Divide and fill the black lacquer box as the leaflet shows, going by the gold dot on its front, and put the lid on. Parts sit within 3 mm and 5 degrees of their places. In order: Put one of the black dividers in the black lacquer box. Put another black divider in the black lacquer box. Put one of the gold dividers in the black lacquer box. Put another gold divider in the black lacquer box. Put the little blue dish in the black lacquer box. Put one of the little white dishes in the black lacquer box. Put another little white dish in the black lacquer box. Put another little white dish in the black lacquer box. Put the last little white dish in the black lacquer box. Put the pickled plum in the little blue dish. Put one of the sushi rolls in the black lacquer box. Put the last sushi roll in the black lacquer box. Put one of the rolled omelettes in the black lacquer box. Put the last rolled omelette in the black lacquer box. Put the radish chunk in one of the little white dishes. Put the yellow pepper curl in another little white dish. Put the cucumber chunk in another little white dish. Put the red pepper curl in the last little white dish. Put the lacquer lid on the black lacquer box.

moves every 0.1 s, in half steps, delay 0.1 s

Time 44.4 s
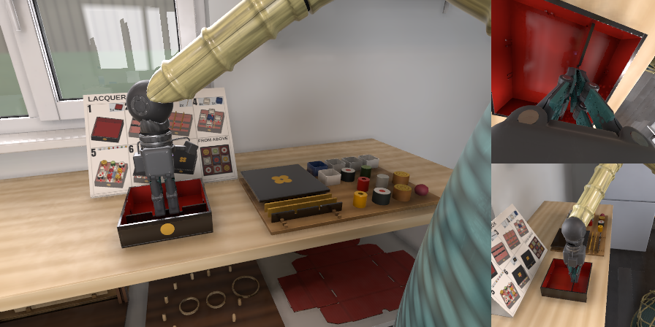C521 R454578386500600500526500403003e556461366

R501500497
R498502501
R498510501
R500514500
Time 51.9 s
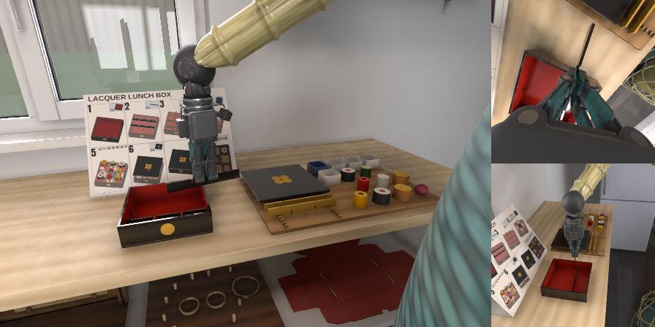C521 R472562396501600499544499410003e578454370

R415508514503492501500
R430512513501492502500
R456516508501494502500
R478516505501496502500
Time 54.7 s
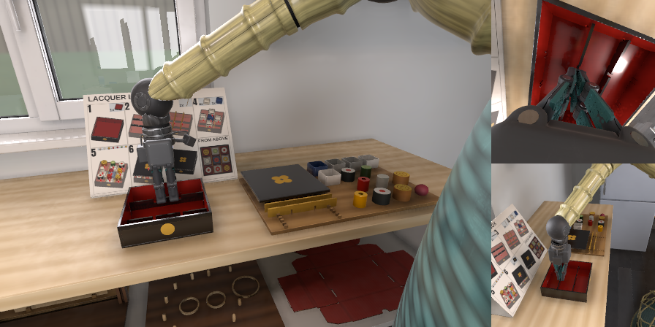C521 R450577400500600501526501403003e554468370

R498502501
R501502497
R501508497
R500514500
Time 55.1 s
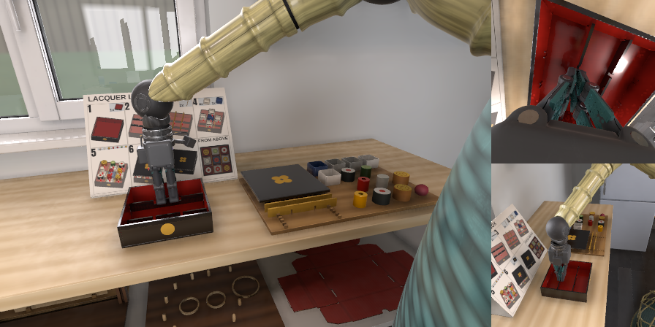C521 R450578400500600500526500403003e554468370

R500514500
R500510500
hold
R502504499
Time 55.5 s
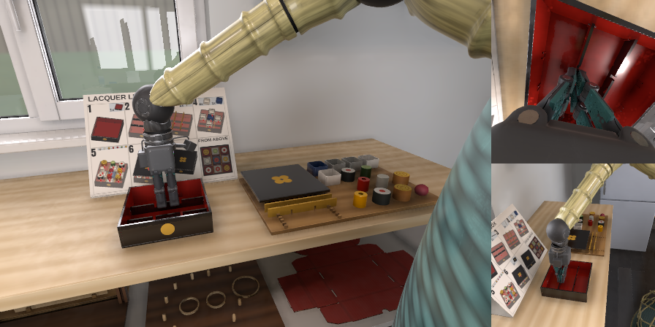C521 R450580400500600500526500403003e554469370

hold
hold
R500504500499500498510
R500504500499500498505
hold
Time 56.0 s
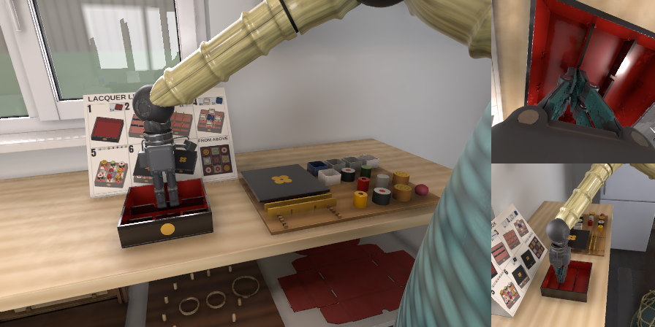C521 R450581400500600500526500403011e553470370

hold
hold
hold
hold
R500478500e511492499
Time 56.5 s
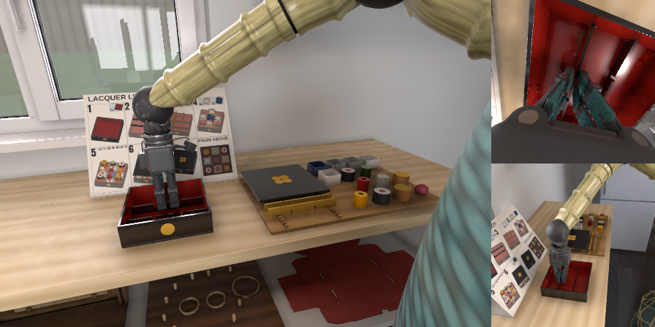C521 R450581400500600500526500403011e553470370

R502454499e516482496
R502436499e518472491
R506430499e518466488
R518442499e528468492
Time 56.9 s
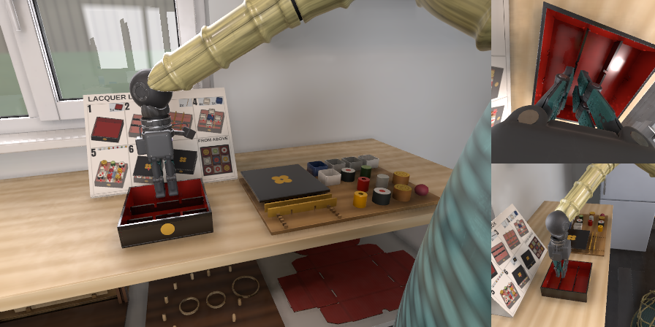C521 R451568400500600500526500403011e557464368

R534464495e538470498
R561484495e553466501
R583496494e570462503
R596502492e580462505
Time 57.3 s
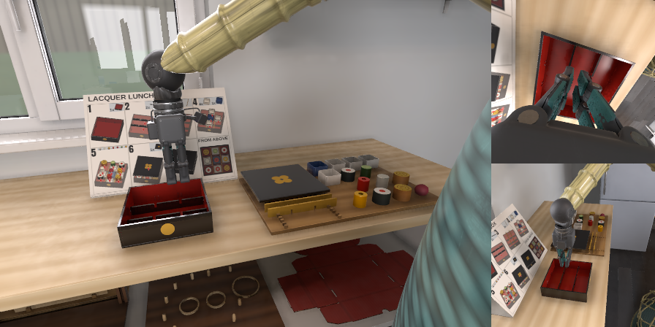C521 R461564399500600500526500403011e564459368

R601502489e583462503
R601502489e583464498
R602502491e583468498
R602502491e582472497
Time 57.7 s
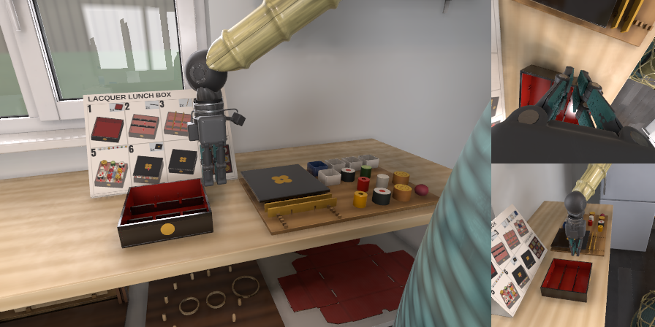C521 R483564397500600501526501403011e582450368

R602504491e583474494
R602504491e584476491
R602502491e583478489
R602506491e582482488
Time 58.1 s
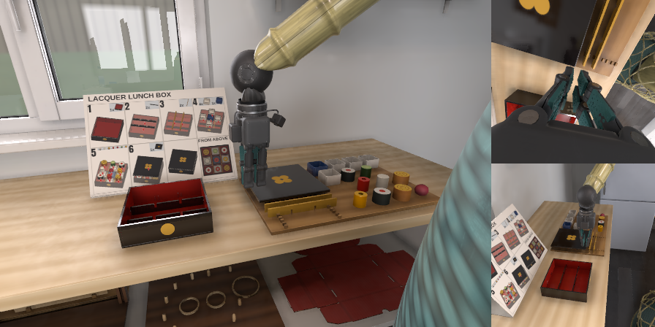C521 R506565395500600501526501403011e601444367

R599510490e579486487
R591514492e571490489
R578518492e559494491
R552522495
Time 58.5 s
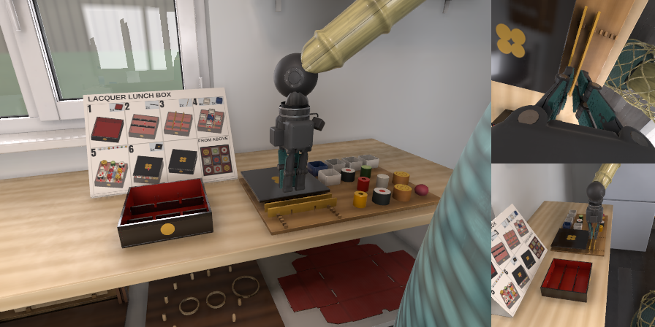C521 R529568392500600500526500403011e622440363

R524522498
R507512501
R502504499
hold
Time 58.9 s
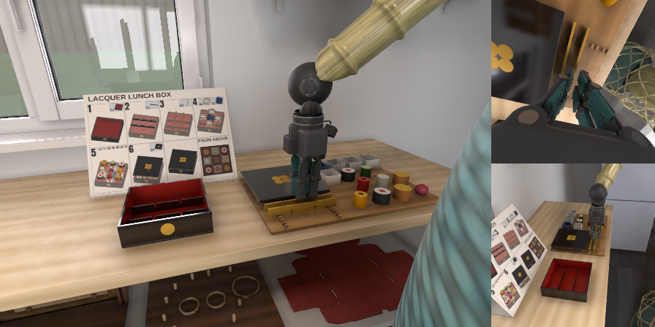C521 R532571392500600500526500403011e623441364

hold
hold
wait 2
R498512501
R498524501
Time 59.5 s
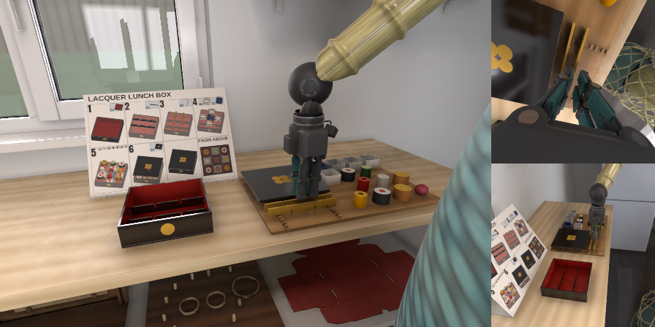C521 R532573392500600500526500403011e622441364

R500526500e495512512
R499522498
R500520500
R500516500
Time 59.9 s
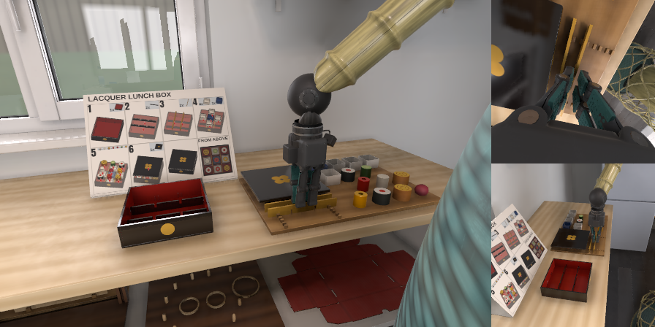C521 R532578392500600500526500403011e620443366

R499510498
hold
R500500500
R500500500501500502489
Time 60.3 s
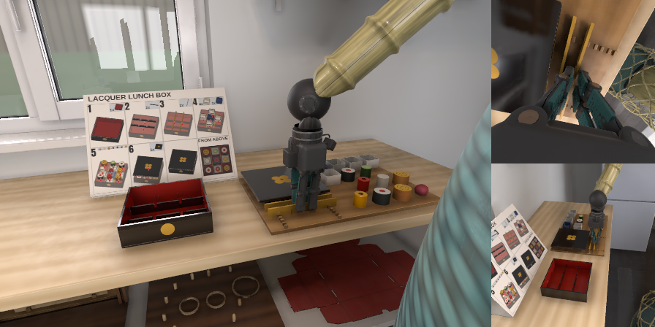C521 R532579392500600500526500403011e619443366

hold
R500498500
hold
hold
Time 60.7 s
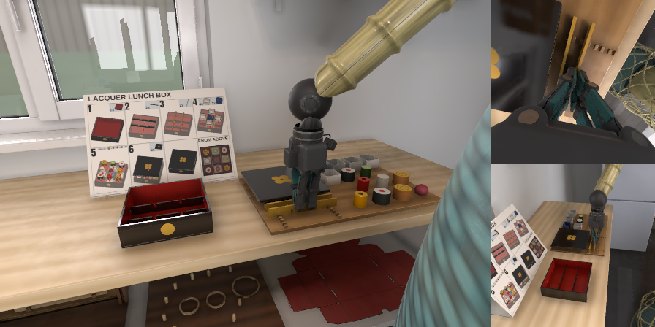C521 R532579392500600500526501403003e620443366

hold
R498500501
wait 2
R500478500500500500500
R500454500e525486487
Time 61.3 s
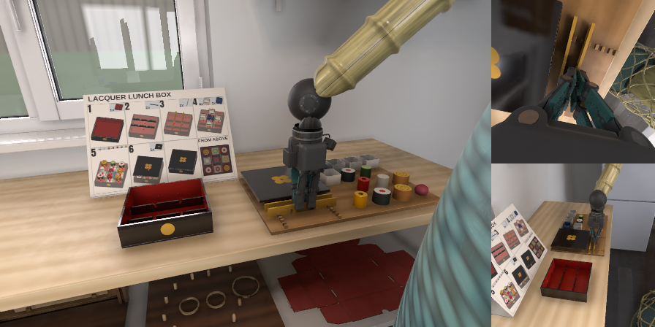C521 R532579392500600500526500403003e620443366

R496436500e527484483
R489432501500498500500e521484480
R475450500499486498500e505496493
R462474498499474498500e490508510
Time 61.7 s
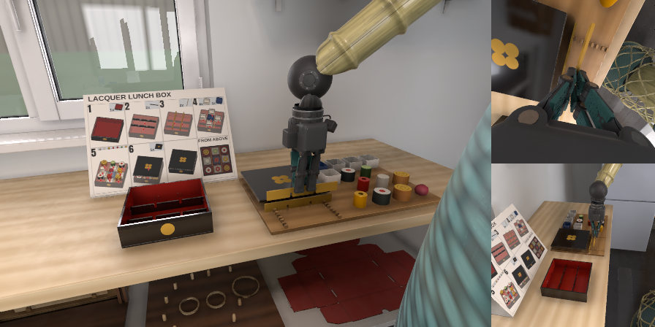C521 R530565393500600501528501404003e625440362

R450490500498468501500e476518522
R443496499498466501500e469522526
R440500498500464500500e462524527
R440500498501464502500e463524524
